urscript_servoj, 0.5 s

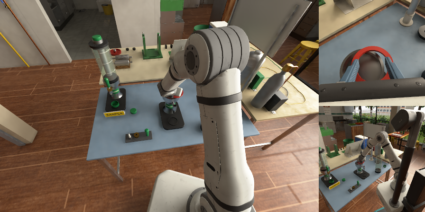R joints -33 31 115 -96 30 -50, 619 234 968, 71 -13 -69, -18 -98 1, 60. Torso joints 516. Base. Camera -2 171 1544, 63 17 -76, 26 -96 0
servoj([-0.5829, 0.5498, 1.9996, -1.6699, 0.5309, -0.8792])
rq_move(116)
set_torso([0.516])
set_base([0.000, 0.000, 0.0000])

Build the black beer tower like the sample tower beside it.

servoj([-0.5940, 0.5612, 1.9992, -1.6748, 0.5370, -0.8613])
rq_move(95)
set_base([0.000, 0.000, -0.0005])
